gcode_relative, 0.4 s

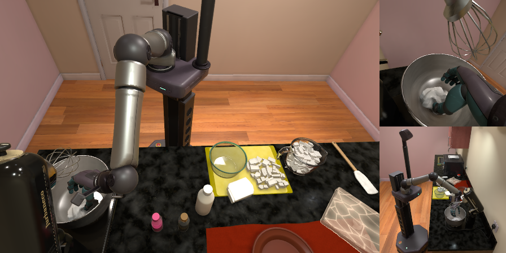R 675 156 152, 41 -18 -89, -15 -98 13, 62, tips 15 8 124, 21 85 126, 4 85 126, -13 86 122, -28 88 109. Camera 735 571 827, -58 -33 -74, -55 83 6

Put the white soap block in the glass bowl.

G91 G1 X-6.6 Y18.4 Z34.6 A0.5 B-10.9 C-10.6 S61.6
